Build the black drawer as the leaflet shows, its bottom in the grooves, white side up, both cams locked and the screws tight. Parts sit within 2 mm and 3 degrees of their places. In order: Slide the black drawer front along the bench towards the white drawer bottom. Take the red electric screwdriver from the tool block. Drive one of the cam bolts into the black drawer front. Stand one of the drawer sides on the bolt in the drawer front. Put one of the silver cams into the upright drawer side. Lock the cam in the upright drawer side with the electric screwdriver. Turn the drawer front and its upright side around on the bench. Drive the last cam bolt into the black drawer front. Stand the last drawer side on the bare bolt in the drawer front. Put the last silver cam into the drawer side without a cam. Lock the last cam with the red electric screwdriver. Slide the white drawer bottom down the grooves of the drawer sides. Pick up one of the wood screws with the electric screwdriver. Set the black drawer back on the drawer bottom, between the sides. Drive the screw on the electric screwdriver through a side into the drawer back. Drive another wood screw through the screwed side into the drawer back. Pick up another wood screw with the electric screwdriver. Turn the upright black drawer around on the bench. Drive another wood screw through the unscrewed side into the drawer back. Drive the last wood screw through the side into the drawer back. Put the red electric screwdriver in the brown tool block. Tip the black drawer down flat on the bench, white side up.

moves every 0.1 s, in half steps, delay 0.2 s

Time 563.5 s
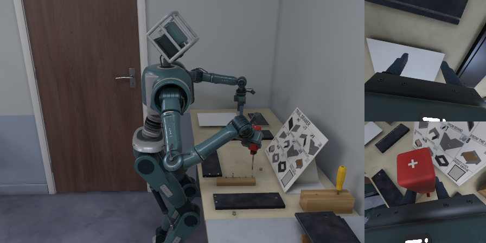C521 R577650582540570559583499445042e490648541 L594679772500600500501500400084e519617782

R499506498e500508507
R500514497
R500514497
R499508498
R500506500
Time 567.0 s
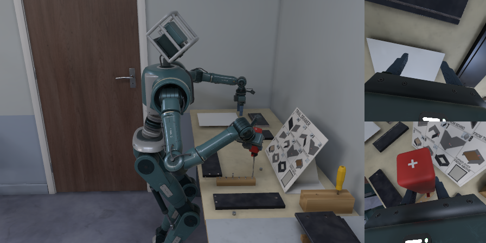C521 R579653584540570559583499445042e491650542 L594679772500600500501500400084e519617782

hold
hold
hold
hold
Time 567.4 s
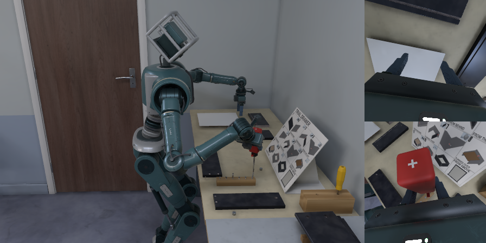C521 R579653584541570559583498445042e491650542 L594679772500600500501500400084e519617782

R500500500
R500482500
R500464500
R498448501
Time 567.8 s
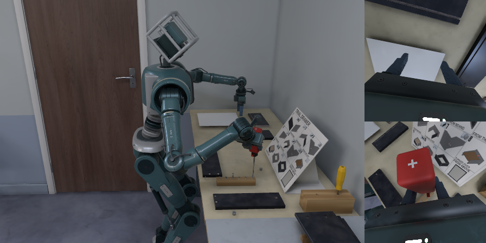C521 R579652584539571558583499445042e492649542 L594679772500600500501500400084e519617782

R498440501e525480490
R500436500
R500454500
R498476501
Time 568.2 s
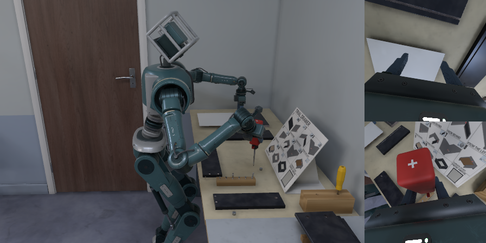C521 R579640584539571558583499445042e497644539 L594679772500600500501500400084e519617782

hold
R500494500
hold
hold
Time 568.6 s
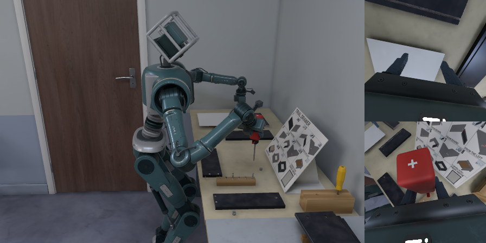C521 R579637584539571558583499445042e498642538 L594679772500600500501500400084e519617782

hold
R499516498
R498530497
R498538497
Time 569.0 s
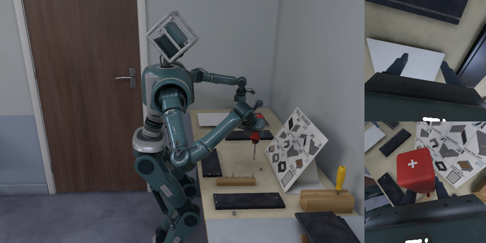C521 R579638584539571558583499445042e497643538 L594679772500600500501500400084e519617782

R499536498
R499534498
R499532498
R499520498
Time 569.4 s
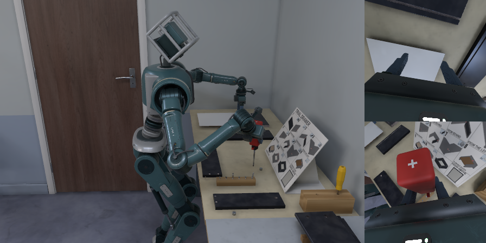C521 R578646583539571558583499445042e494646540 L594679772500600500501500400084e519617782

R499508498
hold
hold
hold
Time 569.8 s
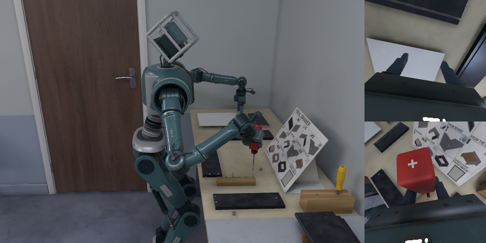C521 R578649583539571558583499445042e492648541 L594679772500600500501500400084e519617782

R511502509496500508500
R523504518489500515500
R527506520485500518500e561474493
R525506519485500518500
R516508513489500512500
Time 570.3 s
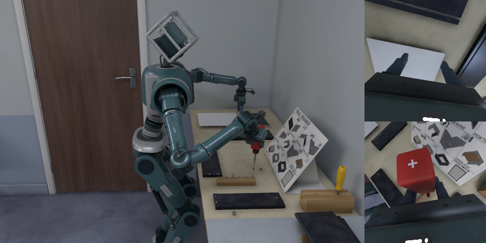C521 R582650586533578553583503445042e500644539 L594679772500600500501500400084e519617782

R510508507493502507500
R502506503
hold
R500500500
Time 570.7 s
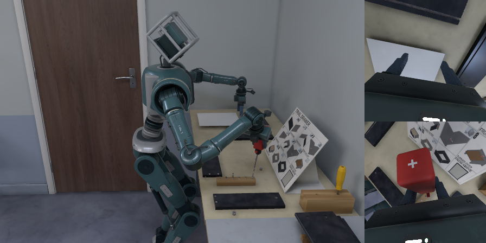C521 R584652588527583548583505444042e507642540 L594679772500600500501500400084e519617782

hold
R500498500
hold
R500498500
R500502500
R499508498
R497510500
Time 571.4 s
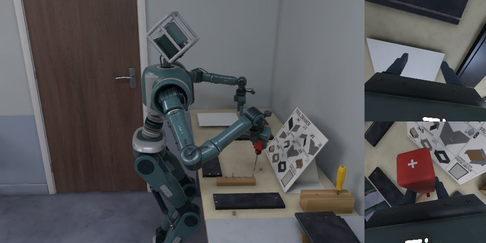C521 R585653588528583548583505444042e506642540 L594679772500600500501500400084e519617782

R497508500
R497508500
R499508498
R499508498
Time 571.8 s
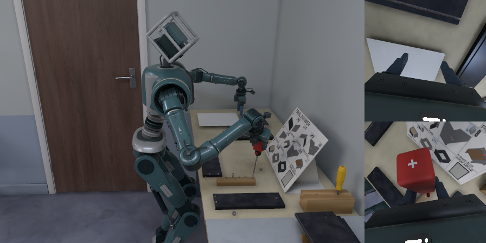C521 R584654588528583548583505444042e505643540 L594679772500600500501500400084e519617782

R499506498500500503500
hold
hold
hold
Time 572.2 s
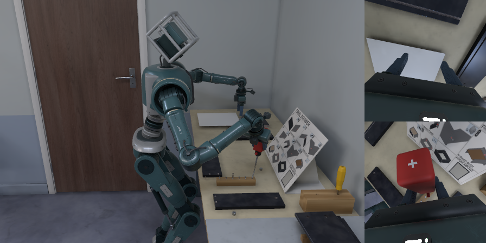C521 R584655588528583549583505444042e505643540 L594679772500600500501500400084e519617782

hold
hold
hold
hold
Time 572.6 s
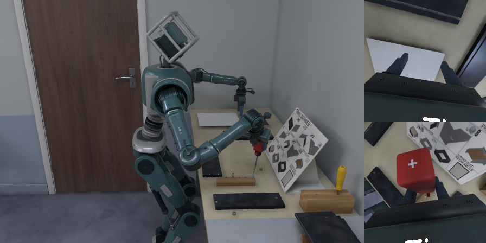C521 R584655588528583549583505444042e505643540 L594679772500600500501500400084e519617782

hold
hold
hold
hold
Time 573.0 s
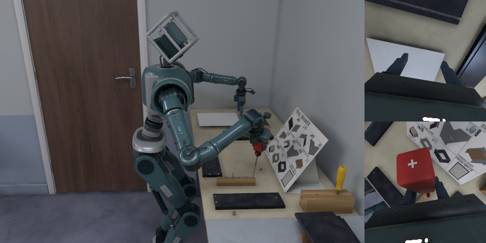C521 R584655588528583549583505444042e505643540 L594679772500600500501500400084e519617782

hold
hold
hold
hold
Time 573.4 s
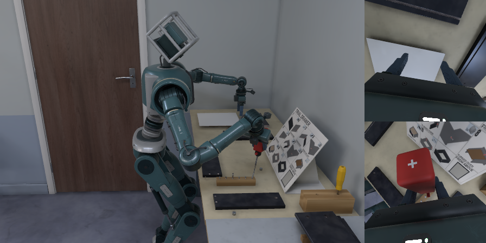C521 R584655588528583549583505444042e505643540 L594679772500600500501500400084e519617782

hold
hold
hold
hold
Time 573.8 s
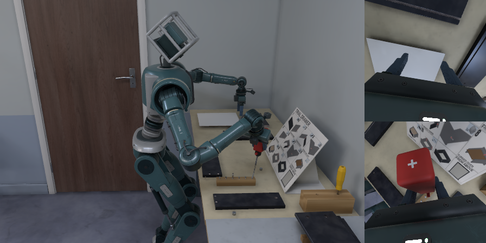C521 R584655588528583549583505444042e505643540 L594679772500600500501500400084e519617782

hold
hold
hold
hold
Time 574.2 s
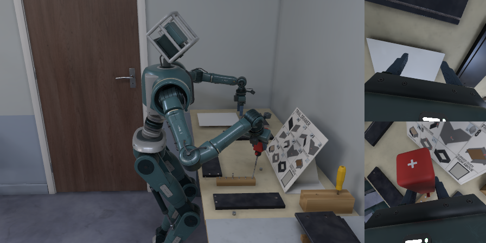C521 R584655588528583549583505444042e505643540 L594679772500600500501500400084e519617782

hold
hold
hold
hold
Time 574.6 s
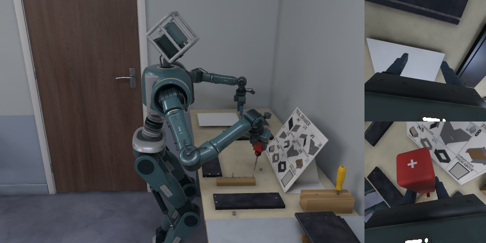C521 R584655588528583549583505444042e505643540 L594679772500600500501500400084e519617782

hold
hold
hold
hold
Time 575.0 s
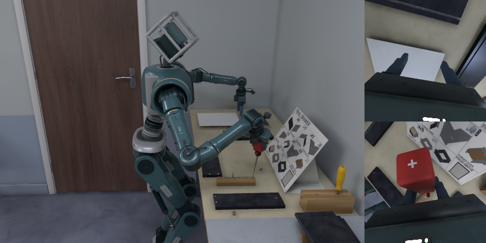C521 R584655588528583549583505444042e505643540 L594679772500600500501500400084e519617782

hold
hold
hold
hold
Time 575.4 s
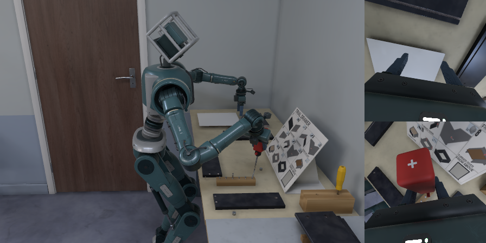C521 R584655588528583549583505444042e505643540 L594679772500600500501500400084e519617782

hold
hold
hold
hold
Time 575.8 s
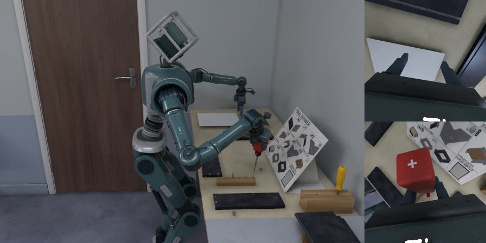C521 R584655588528583549583505444042e505643540 L594679772500600500501500400084e519617782

R499508498
R496510498500500500500
R490508493504500495500
R484506487509500491500
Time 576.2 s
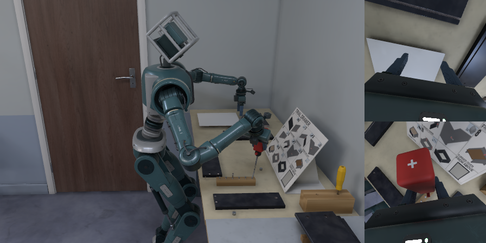C521 R584655588528582549583505444042e505643540 L594679772500600500501500400084e519617782

R478506483510500490500
R477508485510498490500
R477510485509498491500
R478512486509500491500
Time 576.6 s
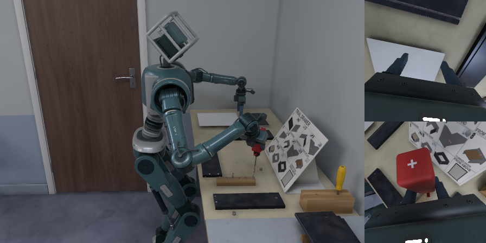C521 R581653585536575555583501444042e495645540 L594679772500600500501500400084e519617782

R484512492505500497500
hold
hold
hold
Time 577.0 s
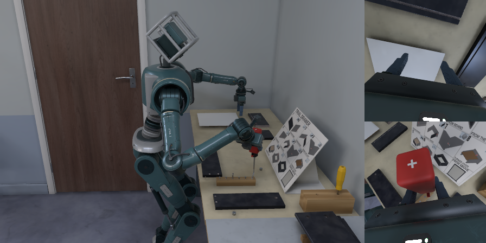C521 R578653583541570558583497444042e489648541 L594679772500600500501500400084e519617782

hold
hold
hold
hold
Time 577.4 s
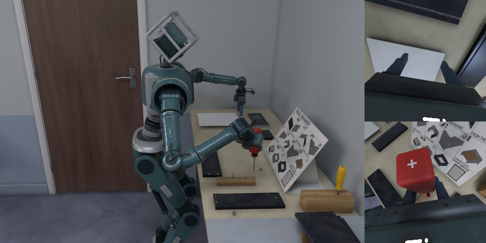C521 R578653583541570558583497444042e489648541 L594679772500600500501500400084e519617782

hold
hold
hold
hold
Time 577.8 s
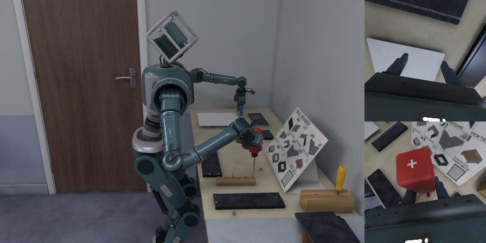C521 R578653583541570558583498444042e489648541 L594679772500600500501500400084e519617782

hold
hold
hold
R497500500
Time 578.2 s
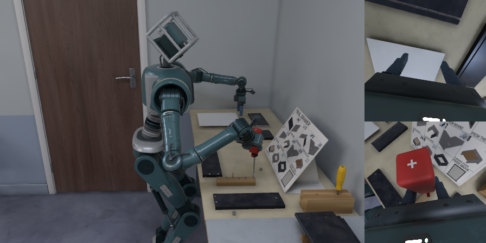C521 R578653583541570558583498444042e489648541 L594679772500600500501500400084e519617782

R497488500
R498478501
R498468501
R498468501
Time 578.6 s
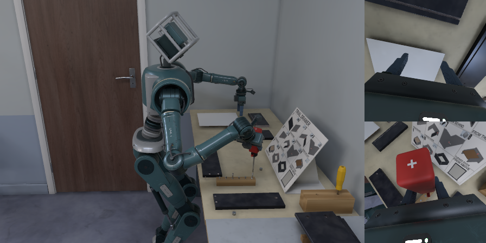C521 R578651583539571558583499444042e491646540 L594679772500600500501500400084e519617782

R500466500
R500450500
R498434501
R498450501
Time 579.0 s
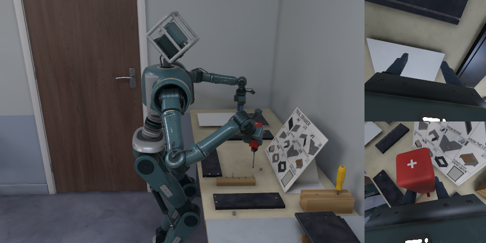C521 R578643583539571558583500444042e494643537 L594679772500600500501500400084e519617782

R500478500
hold
hold
hold
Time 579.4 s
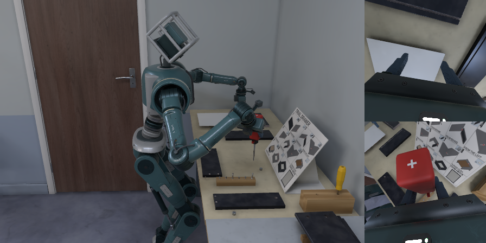C521 R578637583539571558583499444042e496639536 L594679772500600500501500400084e519617782

R502526499
R502550499
R502558499
R502548499
R502536499
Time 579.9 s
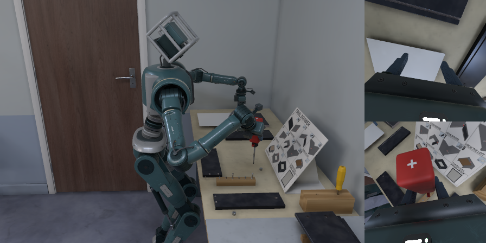C521 R578644583539571558583499445042e493643538 L594679772500600500501500400084e519617782

R500522500
R499510498501500502500
R499502498
R500500500
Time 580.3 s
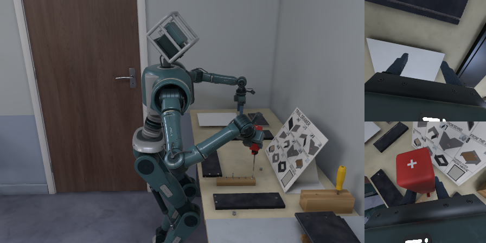C521 R578651583539571558583500445042e491646539 L594679772500600500501500400084e519617782

hold
hold
hold
R499502498
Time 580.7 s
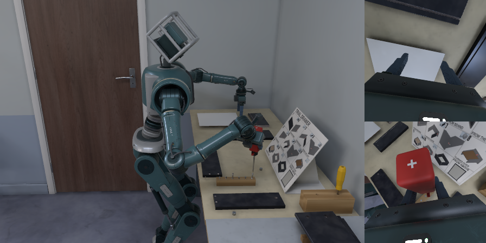C521 R578651583539571559583500445042e491646539 L594679772500600500501500400084e519617782

R498506497
R499508498
R500506500
R500506500
R500506500
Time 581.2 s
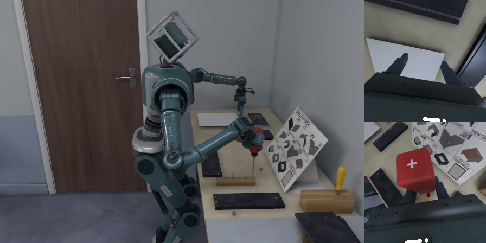C521 R578653582539571559583500445042e490646539 L594679772500600500501500400084e519617782

hold
R498504501500500500500
hold
hold
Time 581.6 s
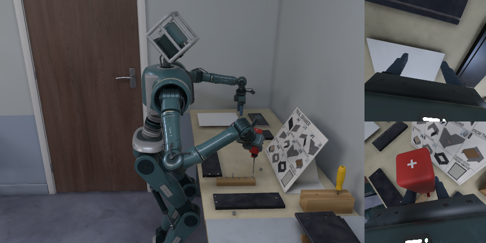C521 R578653582539571559583500445042e490647540 L594679772500600500501500400084e519617782

R500502500
hold
hold
R498502501
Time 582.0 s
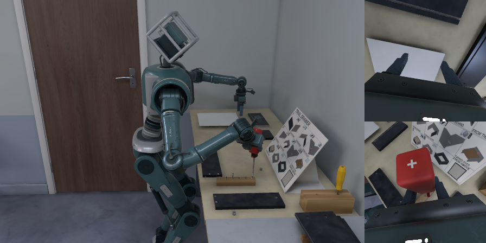C521 R578653582539571558583500445042e490647540 L594679772500600500501500400084e519617782

R497502502
hold
R497502502
hold
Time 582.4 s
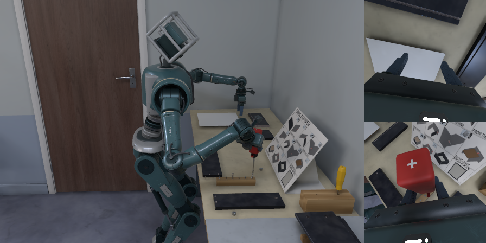C521 R578653582539571559583500445042e489647540 L594679772500600500501500400084e519617782

hold
hold
hold
hold
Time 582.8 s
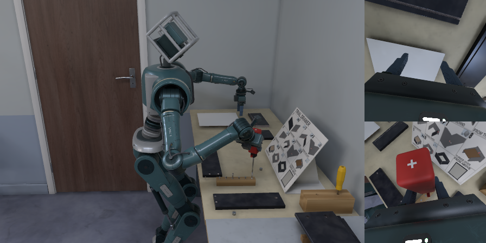C521 R577653583539571559583500445042e489647540 L594679772500600500501500400084e519617782

hold
hold
hold
hold
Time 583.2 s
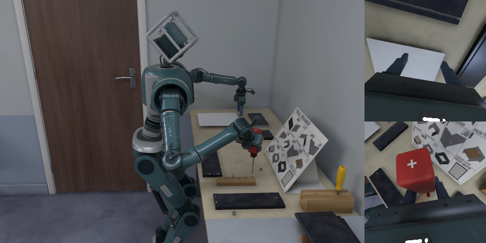C521 R577653583539571559583500445042e489647540 L594679772500600500501500400084e519617782

hold
hold
hold
hold
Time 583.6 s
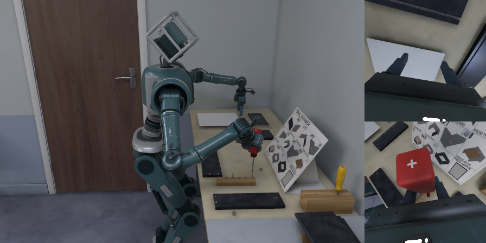C521 R577653583539571559583500445042e489647540 L594679772500600500501500400084e519617782

hold
hold
hold
hold
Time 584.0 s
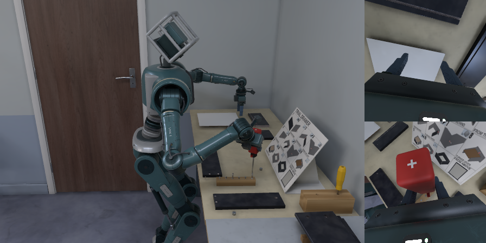C521 R577653583539571559583500445042e489647540 L594679772500600500501500400084e519617782

hold
hold
hold
hold
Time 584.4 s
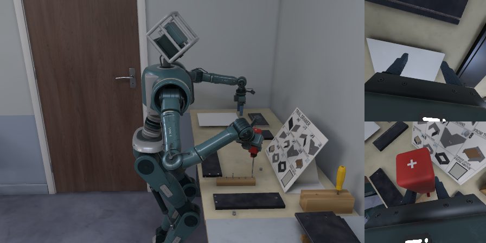C521 R577653583539571559583500445042e489647540 L594679772500600500501500400084e519617782

hold
hold
hold
hold
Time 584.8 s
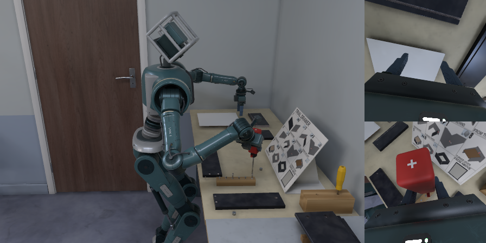C521 R577653583539571559583500445042e489647540 L594679772500600500501500400084e519617782

hold
hold
hold
hold
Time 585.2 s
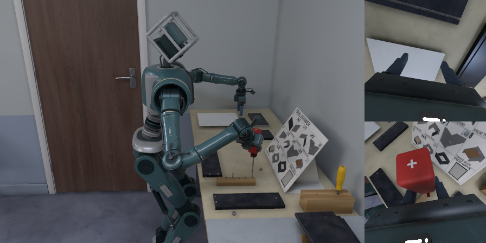C521 R577653583539571559583500445042e489647540 L594679772500600500501500400084e519617782

hold
hold
hold
hold
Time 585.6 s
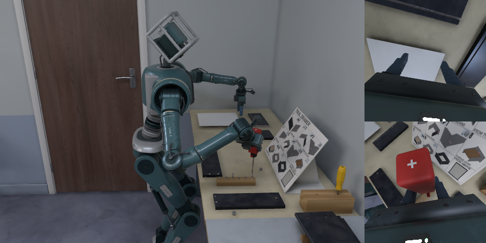C521 R577653583539571559583500445042e489647540 L594679772500600500501500400084e519617782

hold
hold
hold
hold
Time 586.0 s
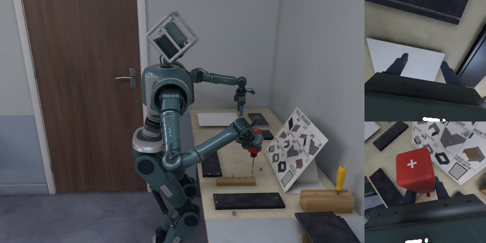C521 R577653583539571559583500445042e489647540 L594679772500600500501500400084e519617782

hold
hold
hold
R500504500
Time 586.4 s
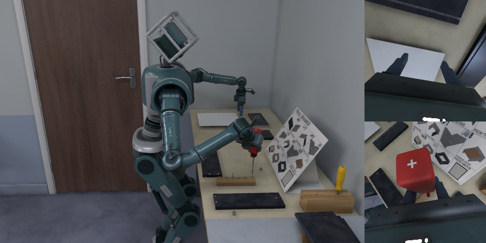C521 R577653583539571559583500445042e489647540 L594679772500600500501500400084e519617782

R500506500
R500508500
R502510499
hold
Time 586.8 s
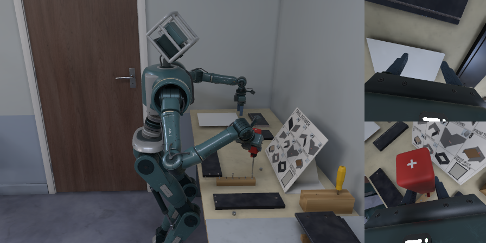C521 R577653583539571559583500445042e489647540 L594679772500600500501500400084e519617782

hold
hold
hold
hold
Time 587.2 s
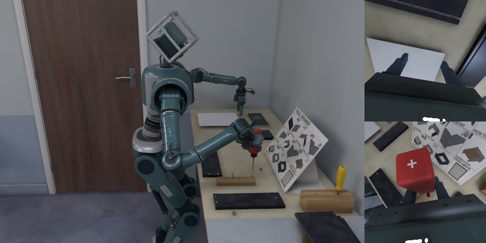C521 R578653583539570559583500445042e489647540 L594679772500600500501500400084e519617782

R498510501
hold
hold
hold
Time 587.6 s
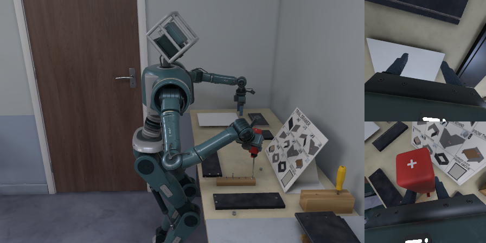C521 R578653583540570559583499444042e489647540 L594679772500600500501500400084e519617782

hold
hold
hold
hold
